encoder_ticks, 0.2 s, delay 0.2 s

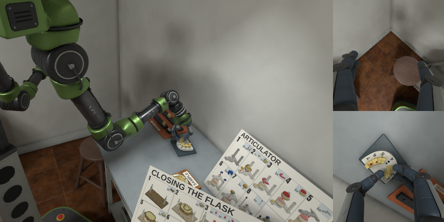R joints 17 15 90 -38 -81 -122, 559 -443 65, 2 -8 -100, -23 97 -8, 20, tips 0 -19 146, 12 18 146, -12 19 146. L joints 30 10 90 45 -81 58, 610 416 53, 57 20 -80, 21 -97 -9, 126, tips 0 75 145, 12 -74 147, -12 -74 147. Torso joints 699. Base. Camera -331 -768 849, 75 36 -56, 48 -87 9
2236,2223,3070,1615,1123,657,20,0,-19,146,12,18,146,-12,19,146,2386,2158,3073,2559,1121,2706,126,0,75,145,12,-74,147,-12,-74,147,699,0,0,2048

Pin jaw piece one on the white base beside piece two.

2208,2115,3193,1656,1378,602,20,0,-19,146,12,19,147,-12,18,146,2386,2157,3073,2559,1121,2706,126,0,75,145,12,-74,147,-12,-74,147,699,0,0,2048
